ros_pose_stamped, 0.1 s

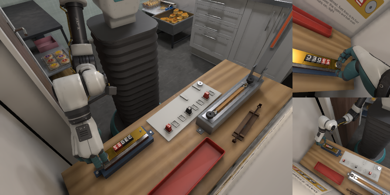R 554 -330 78, 0 -1 -100, 99 -14 0, 30, tips 14 24 124, 24 69 125, 7 69 125, -10 41 63, -22 40 57. Base. Camera 819 -276 551, -62 28 -73, 48 88 -8
pose: {position: {x: 0.5538, y: -0.3299, z: 0.0782}, orientation: {x: 0.755, y: 0.656, z: -0.004, w: 0.003}}
gripper: {position: 0.0300}
thumb: {thumb_x: 0.0141, thumb_y: 0.0243, thumb_z: 0.1239}
index: {index_x: 0.0241, index_y: 0.0692, index_z: 0.1252}
middle: {middle_x: 0.0066, middle_y: 0.0693, middle_z: 0.1251}
ring: {ring_x: -0.0098, ring_y: 0.0413, ring_z: 0.0625}
little: {little_x: -0.0217, little_y: 0.0398, little_z: 0.0572}
base: {forward: 0.0000, left: 0.0000, turn_left: 0.000}

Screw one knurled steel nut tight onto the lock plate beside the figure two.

pose: {position: {x: 0.5551, y: -0.3307, z: 0.0771}, orientation: {x: 0.589, y: 0.808, z: 0.000, w: -0.003}}
gripper: {position: 0.0301}
thumb: {thumb_x: 0.0147, thumb_y: 0.0243, thumb_z: 0.1239}
index: {index_x: 0.0241, index_y: 0.0690, index_z: 0.1250}
middle: {middle_x: 0.0066, middle_y: 0.0697, middle_z: 0.1249}
ring: {ring_x: -0.0098, ring_y: 0.0408, ring_z: 0.0642}
little: {little_x: -0.0214, little_y: 0.0395, little_z: 0.0588}
